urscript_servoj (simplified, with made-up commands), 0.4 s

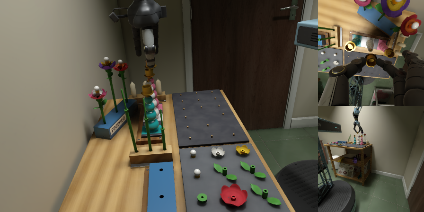R joints -42 65 73 81 115 -80 -53, 226 762 1042, 5 -1 -100, 98 -19 5, 25, tips 0 -24 176, 30 95 176, 0 23 178, -30 95 176. Torso joints 554. Base. Camera -502 951 1252, 86 -24 -46, -31 -94 -10
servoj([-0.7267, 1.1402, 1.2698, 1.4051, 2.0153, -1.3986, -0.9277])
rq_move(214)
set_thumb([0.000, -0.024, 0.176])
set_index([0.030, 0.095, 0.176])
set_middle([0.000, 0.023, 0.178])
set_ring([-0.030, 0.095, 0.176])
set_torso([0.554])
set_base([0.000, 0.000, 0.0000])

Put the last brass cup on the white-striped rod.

servoj([-0.7305, 1.1457, 1.2657, 1.3989, 2.0116, -1.3960, -0.9291])
rq_move(238)
set_thumb([0.000, -0.016, 0.173])
set_index([0.030, 0.096, 0.176])
set_middle([0.000, 0.010, 0.173])
set_base([0.000, 0.000, -0.0001])
